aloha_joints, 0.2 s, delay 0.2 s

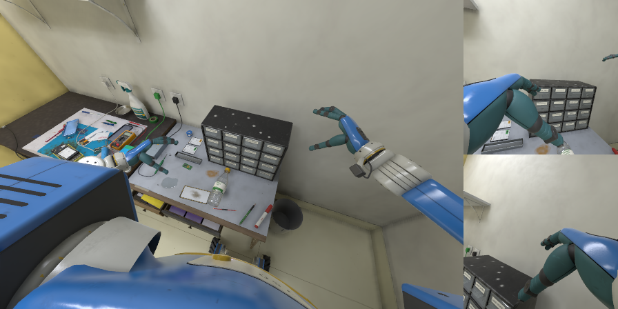R joints 20 69 -30 126 15 -13 83, 550 -126 1154, 39 70 -59, 76 12 64, 96, tips 15 -12 123, 21 106 124, 4 106 125. L joints -28 29 31 118 105 -60 -15, 383 345 1036, 28 -78 -56, -93 -8 -34, 96, tips 15 11 123, 21 -105 124, 4 -105 125. Torso joints 718. Base. Head 17 53. Camera 123 22 1501, 58 18 -80, 30 -95 0
[-0.488, 0.499, 0.533, 2.057, 1.832, -1.042, -0.260, 1.00, 0.015, 0.011, 0.123, 0.021, -0.105, 0.124, 0.004, -0.105, 0.125, 0.344, 1.207, -0.529, 2.197, 0.266, -0.227, 1.448, 1.00, 0.015, -0.012, 0.123, 0.021, 0.106, 0.124, 0.004, 0.106, 0.125, 0.718, 0.000, 0.000, 0.000, 0.302, 0.918]

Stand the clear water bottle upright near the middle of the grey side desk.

[-0.373, 0.557, 0.399, 1.970, 1.811, -1.171, -0.482, 1.00, 0.015, 0.011, 0.123, 0.021, -0.105, 0.124, 0.004, -0.105, 0.125, 0.327, 1.282, -0.564, 2.134, 0.147, 0.002, 1.306, 1.00, 0.015, -0.012, 0.123, 0.021, 0.106, 0.124, 0.004, 0.106, 0.125, 0.718, 0.000, 0.000, 0.000, 0.301, 0.919]
